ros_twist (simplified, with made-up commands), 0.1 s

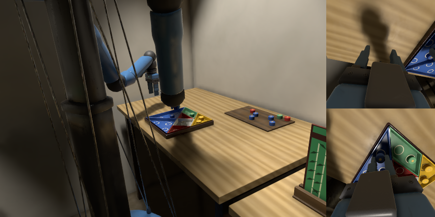R 470 21 61, 17 5 -98, 26 -97 0, 25. L 541 219 108, 0 0 -100, -43 -90 0, 60. Base. Camera -586 -640 485, 77 55 -33, 55 -83 -9

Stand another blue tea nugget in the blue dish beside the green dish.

right_twist: {linear: {x: 0.001, y: 0.001, z: -0.065}, angular: {x: 0.00, y: 0.00, z: 0.00}}
right_gripper: {position: 0.023}
left_twist: {linear: {x: 0.000, y: 0.000, z: 0.000}, angular: {x: 0.00, y: 0.00, z: 0.00}}
left_gripper: {position: 0.060}
cmd_vel: {linear: {x: 0.000, y: 0.000}, angular: {z: 0.00}}
